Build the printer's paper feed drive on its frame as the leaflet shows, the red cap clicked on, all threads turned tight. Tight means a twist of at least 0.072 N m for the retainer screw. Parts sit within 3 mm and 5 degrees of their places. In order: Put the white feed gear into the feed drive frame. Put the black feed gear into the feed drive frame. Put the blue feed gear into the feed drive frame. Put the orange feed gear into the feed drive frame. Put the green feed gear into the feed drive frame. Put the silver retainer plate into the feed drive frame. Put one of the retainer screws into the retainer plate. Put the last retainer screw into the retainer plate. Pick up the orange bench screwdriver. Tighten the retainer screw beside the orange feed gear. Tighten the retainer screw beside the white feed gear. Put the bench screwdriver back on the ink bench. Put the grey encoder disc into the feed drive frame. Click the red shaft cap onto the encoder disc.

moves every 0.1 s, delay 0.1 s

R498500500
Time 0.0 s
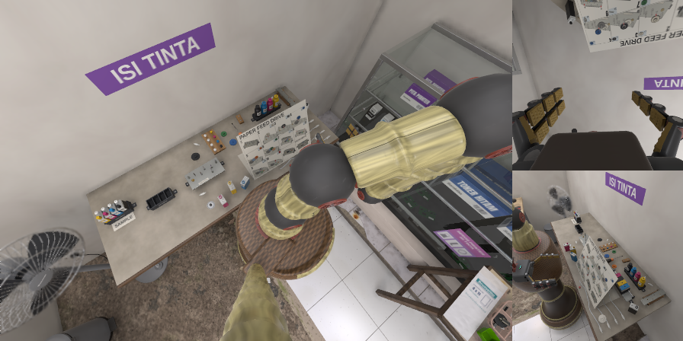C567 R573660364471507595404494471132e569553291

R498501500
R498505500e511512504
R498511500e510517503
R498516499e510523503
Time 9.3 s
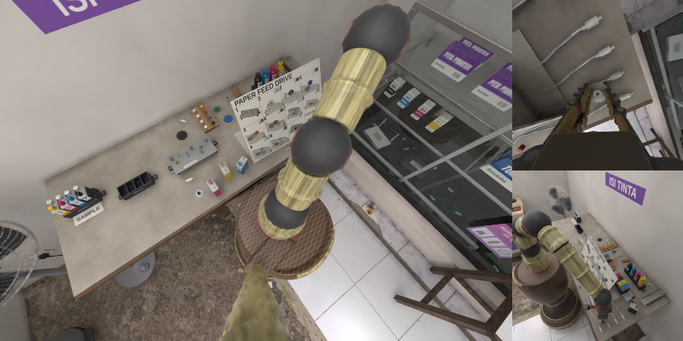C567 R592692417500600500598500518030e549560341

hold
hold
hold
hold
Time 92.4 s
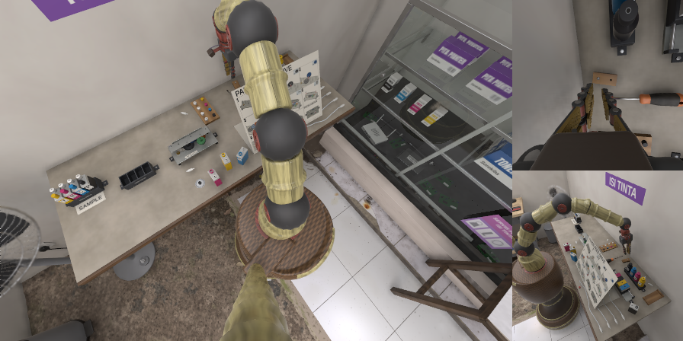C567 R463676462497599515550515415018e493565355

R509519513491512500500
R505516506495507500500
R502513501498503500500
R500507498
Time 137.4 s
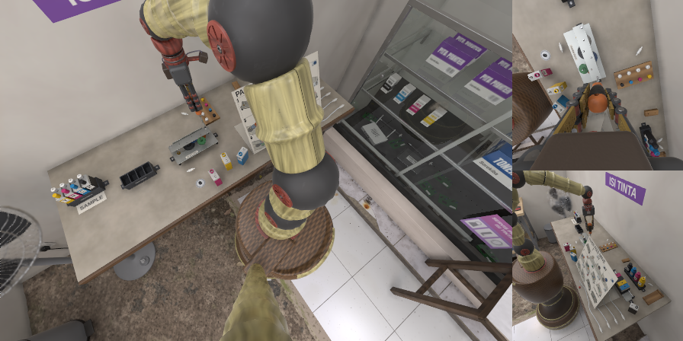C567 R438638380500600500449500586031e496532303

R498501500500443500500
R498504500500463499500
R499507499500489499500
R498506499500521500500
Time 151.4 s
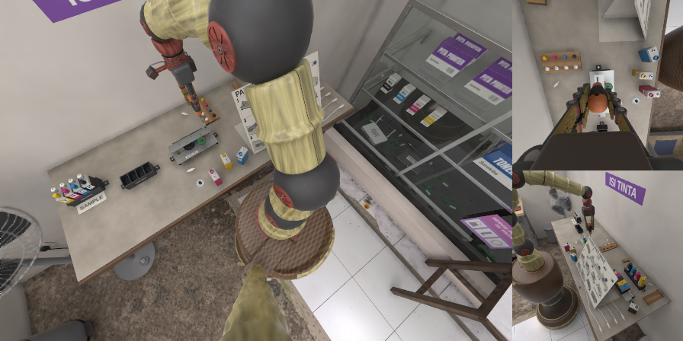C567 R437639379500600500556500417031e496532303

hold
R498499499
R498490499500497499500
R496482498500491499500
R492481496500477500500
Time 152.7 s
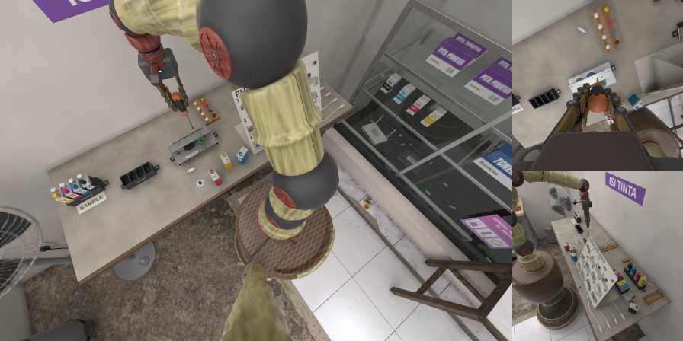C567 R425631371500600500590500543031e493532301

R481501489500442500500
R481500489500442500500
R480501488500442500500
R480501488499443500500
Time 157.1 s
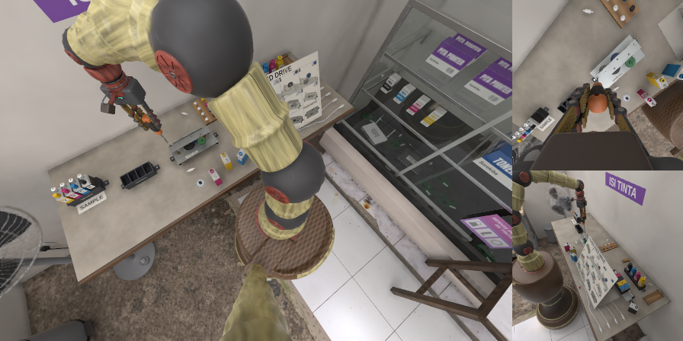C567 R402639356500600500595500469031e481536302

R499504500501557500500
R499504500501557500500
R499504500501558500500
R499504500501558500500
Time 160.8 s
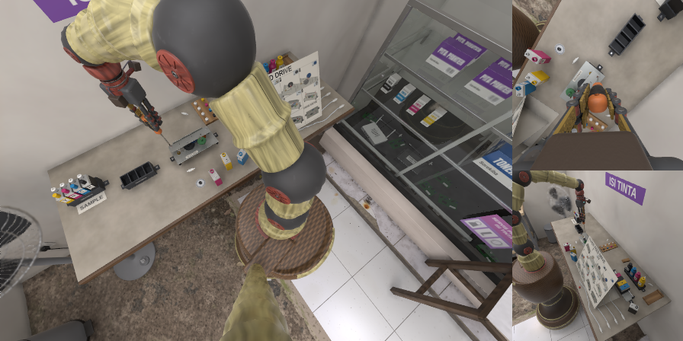C567 R402639356500600500402500518031e481535302

R498503500500547500500
R498503500500560500500
R498503500500562500500
R498503500500562500500
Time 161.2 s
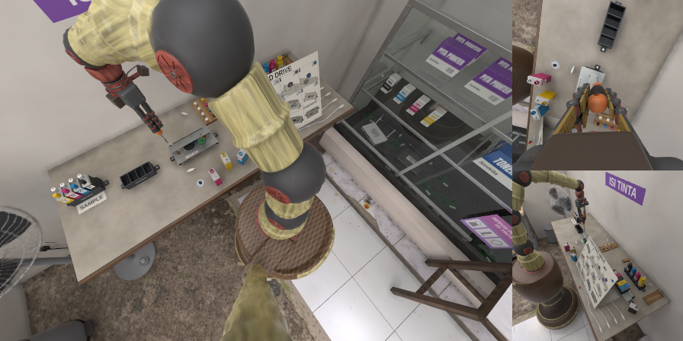C567 R402639356500600500431500573031e481536302

R498503500500563500500
R499503500501563500500
R499503500501563500500
R499503500501563500500
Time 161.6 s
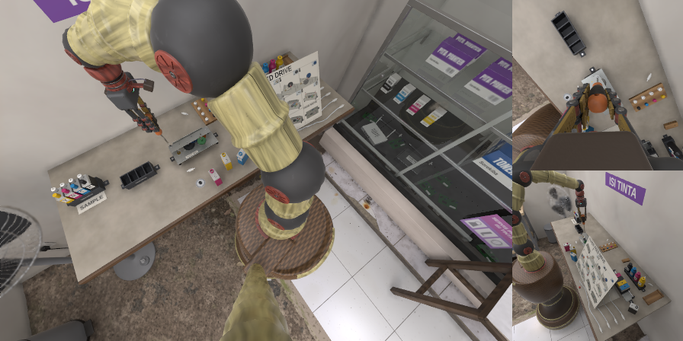C567 R402639356500600500511500599031e481536302

R498503500500563500500
R498503500500563500500
R499503500501563500500
R499503500501563500500
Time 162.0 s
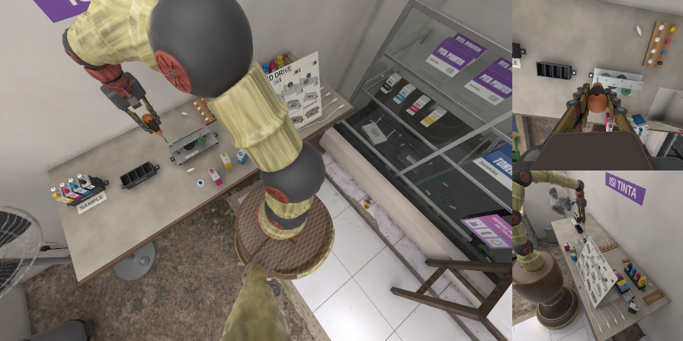C567 R402639356500600500584500555031e481536302

R499503500501563500500
R498503500501563500500
R498503500501562500500
R499503500501562500500
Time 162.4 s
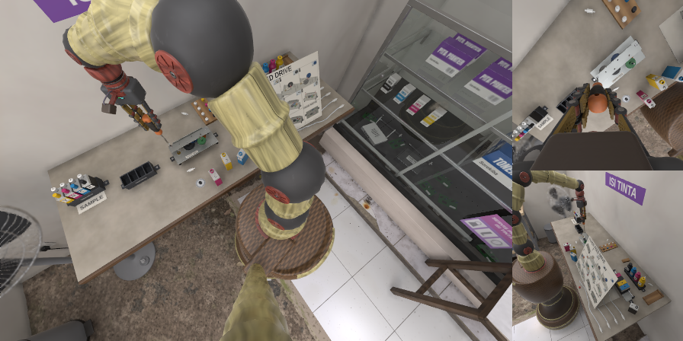C567 R402639356500600500596500470031e481536302

R499503500501563500500
R499503500501563500500
R498503500501563500500
R498503500501563500500
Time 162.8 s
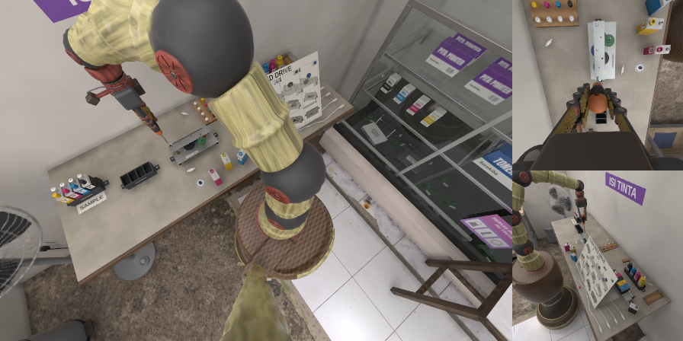C567 R402639356500600500539500408031e481536302

R498503500501559500500
R499503500500538500500
R499503500500516500500
hold
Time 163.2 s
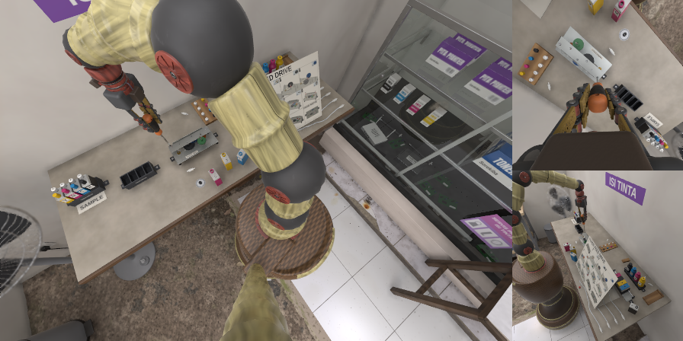C567 R402639356500600500475500403031e481536302

hold
R498499499
R498496500500495500500
R498496500500474500500
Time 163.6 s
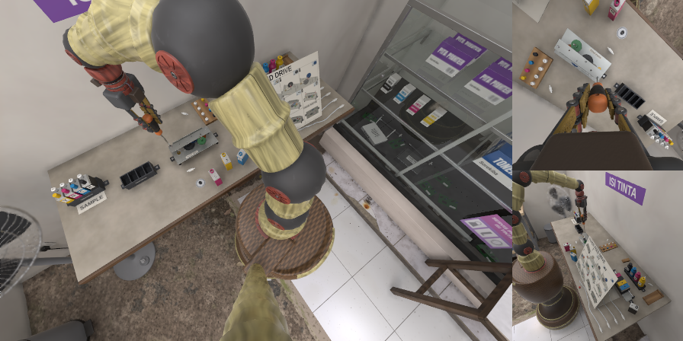C567 R402639355500600500476500403031e481535301

R499498500500453499500
R499500499500441499500
R498500500500439500500
R498501500500439500500
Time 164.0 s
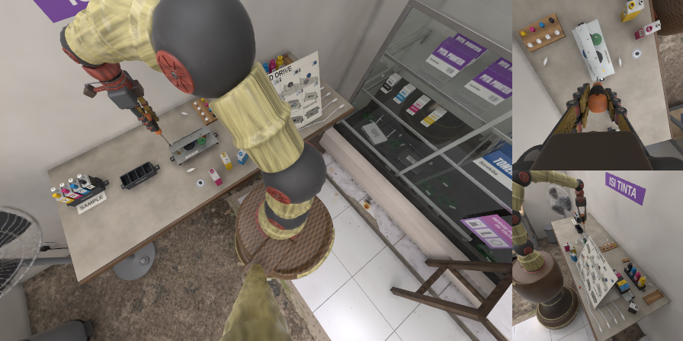C567 R402638355500600500548500412031e482535301

R498501500500439499500
R499501500500438499500
R498500500499438499500
R499501500499439500500
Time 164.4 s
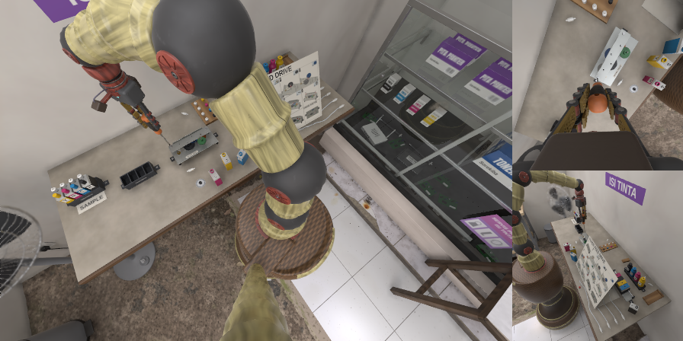C567 R402638355500600500598500481031e482535301

R498501500500439500500
R498501500500438500500
R498500500500438499500
R498501500500439499500
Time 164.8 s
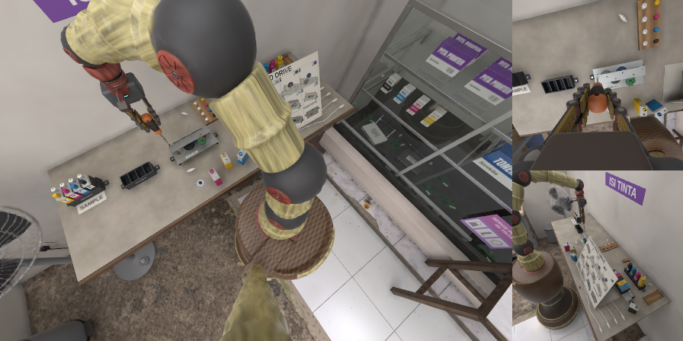C567 R402638355500600500578500563031e482535301

R498501500500439499500
R499501500500438500500
R499500500500438500500
R499500500500439500500
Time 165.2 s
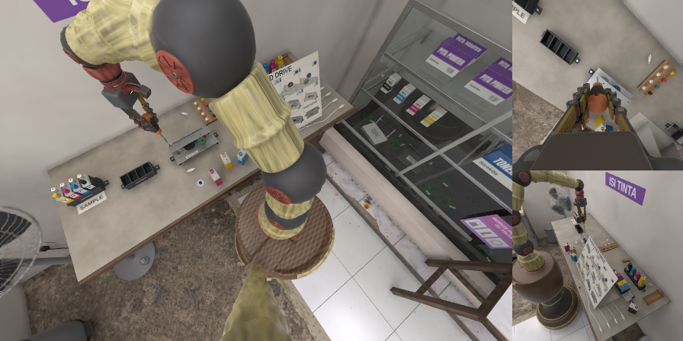C567 R402638355500600500502500600031e482535301

R498501500500439499500
R498501500500438499500
R498501500500438499500
R498501500500438500500
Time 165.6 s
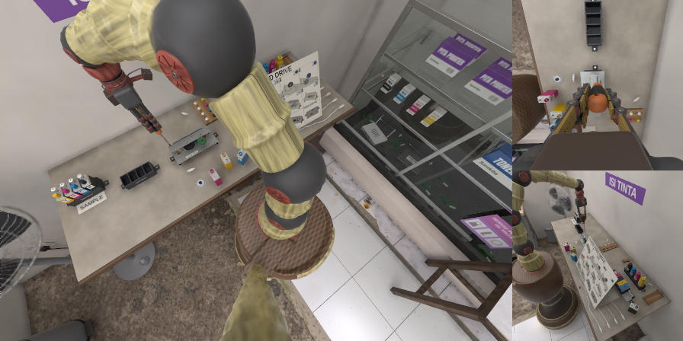C567 R402638355500600500425500566031e482535301

R498502500500443500500
R498504500500463500500
R499507500500489499500
R499506500500521500500
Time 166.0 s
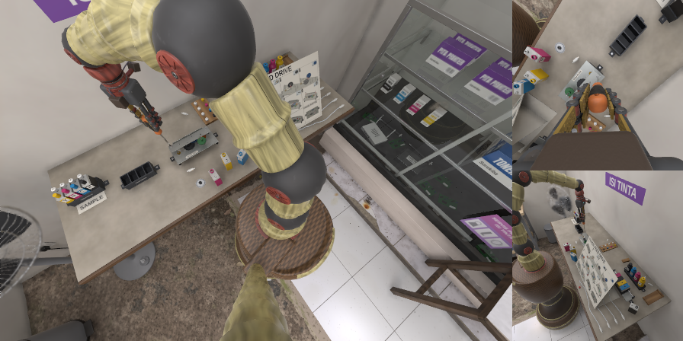C567 R402639356500600500402500519031e481536301

R498504500500546500500
R498503500500559500500
R498503500500563500500
R498503500500563500500
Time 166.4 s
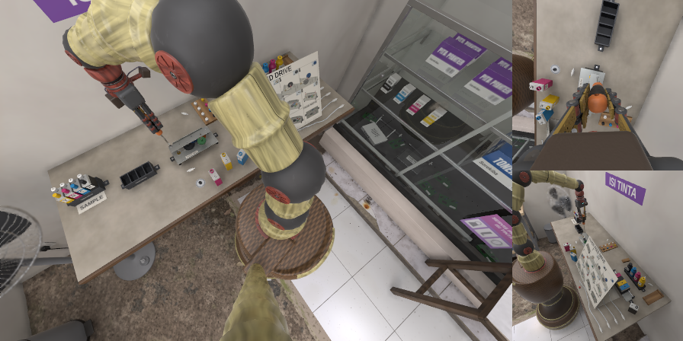C567 R402639356500600500439500580031e481536302

R498503500500563500500
R498503500500563500500
R499503500501563501500
R499503500501563501500
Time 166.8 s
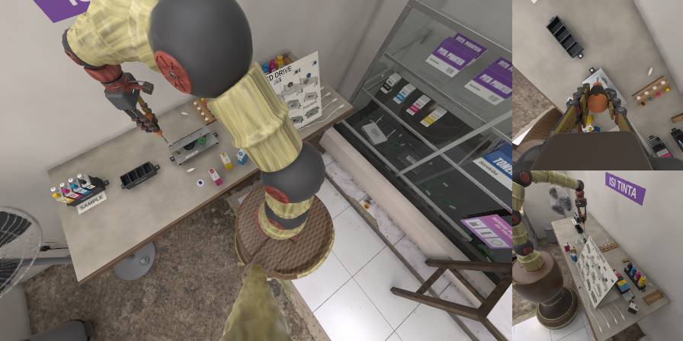C567 R402639356500600500522500597031e481536302

R499503500501563500500
R498503500500563500500
R498503500500562500500
R499503500501562500500
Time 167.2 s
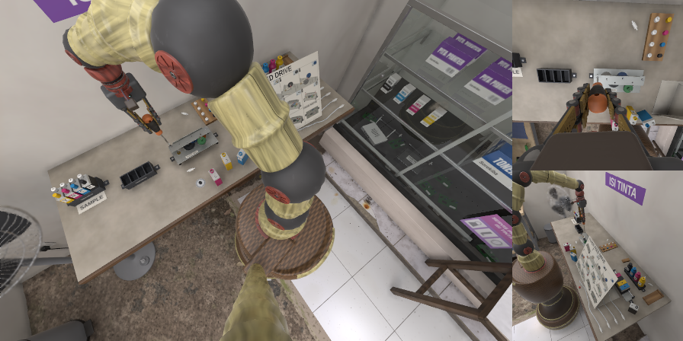C567 R402639356500600500589500545031e481536302

R499503500501563500500
R499503500501563500500
R498503500501563500500
R498503500501563500500
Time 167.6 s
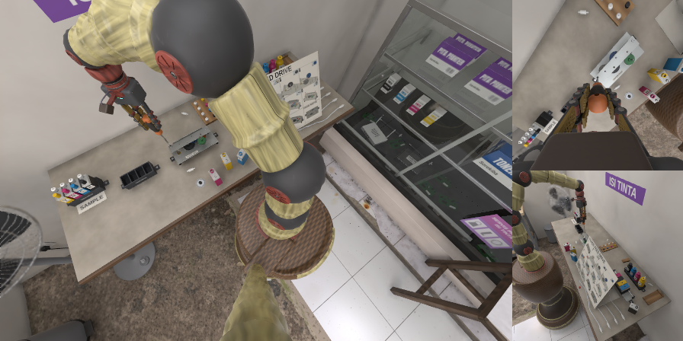C567 R402639356500600500592500461031e481536302

R499503500500563500500
R499503500500563500500
R499503500501563500500
R498503499501563500500
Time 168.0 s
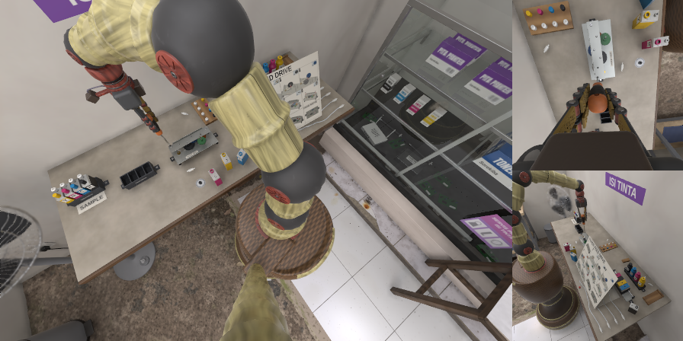C567 R402639356500600500528500404031e481536302

R498503500500559500500
R498503500500538500500
R498503500500516500500
hold
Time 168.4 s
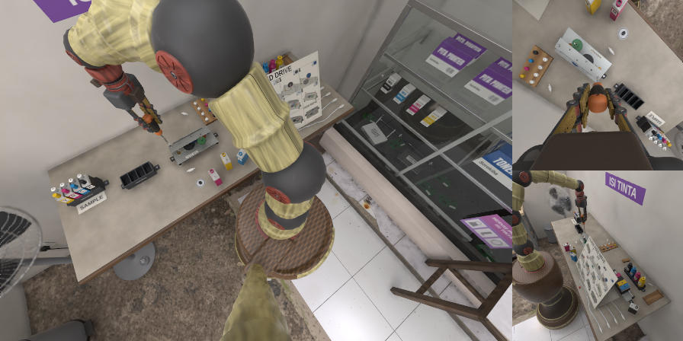C567 R402639356500600500474500404031e481536302

hold
R499499500500499500500
R499496500500495500500
R499496500500475499500
